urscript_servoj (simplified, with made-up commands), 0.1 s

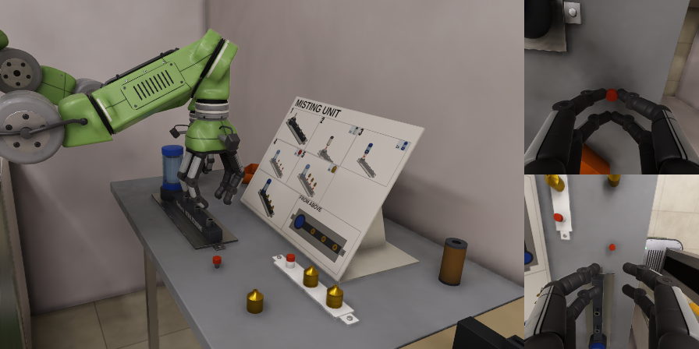R joints 0 -20 89 47 67 -156 -118, 485 -196 135, 0 0 -100, -100 -8 0, 32, tips 19 -24 147, 18 24 147, -18 24 147, -18 -24 147. L joints 9 35 19 46 136 125 40, 638 281 34, 0 0 -100, -5 100 0, 12, tips 19 13 146, 18 -14 146, -18 -6 144, -18 6 144. Torso joints 736. Base. Camera 203 -899 418, 46 84 -30, 88 -47 4
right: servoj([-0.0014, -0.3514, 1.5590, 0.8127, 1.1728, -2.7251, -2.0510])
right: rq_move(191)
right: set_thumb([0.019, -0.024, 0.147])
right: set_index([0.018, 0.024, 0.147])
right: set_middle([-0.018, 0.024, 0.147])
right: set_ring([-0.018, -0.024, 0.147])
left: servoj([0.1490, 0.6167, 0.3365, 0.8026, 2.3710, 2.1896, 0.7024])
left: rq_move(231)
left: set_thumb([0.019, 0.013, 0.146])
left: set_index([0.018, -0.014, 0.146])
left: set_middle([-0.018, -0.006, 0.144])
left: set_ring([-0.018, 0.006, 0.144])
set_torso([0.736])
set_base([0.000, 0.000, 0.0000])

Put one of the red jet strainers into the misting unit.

right: rq_move(190)
left: servoj([0.1125, 0.5977, 0.4258, 0.8103, 2.2867, 2.3193, 0.6240])
left: rq_move(255)
left: set_thumb([0.019, 0.006, 0.143])
left: set_index([0.018, -0.002, 0.141])
left: set_middle([-0.018, 0.000, 0.141])
left: set_ring([-0.018, 0.000, 0.141])
set_base([0.000, 0.000, 0.0002])
